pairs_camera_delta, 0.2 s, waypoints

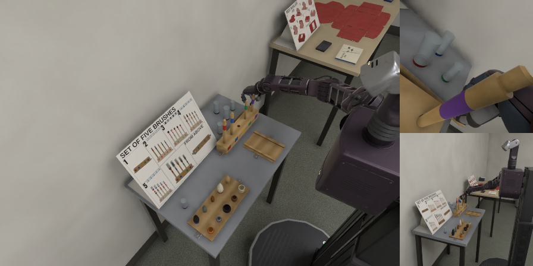R 250 -161 1405, 7 60 80, -74 -50 45, 23, tips 13 22 105, 20 57 105, 6 57 105, -9 34 55, -18 33 49. Base. Camera 1058, -7 -63 -77

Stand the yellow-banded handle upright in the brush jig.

position x=+1 y=+6 z=+7 rotation rx=-1.7 ry=+0.6 rz=+1.2 grip=+1 thumb thumb_x=+0 thumb_y=+0 thumb_z=+0 index index_x=+0 index_y=+1 index_z=+0 ring ring_x=+0 ring_y=+0 ring_z=+0 little little_x=+0 little_y=+0 little_z=+0 | base forward=+0 left=+0 turn_left=+0.0
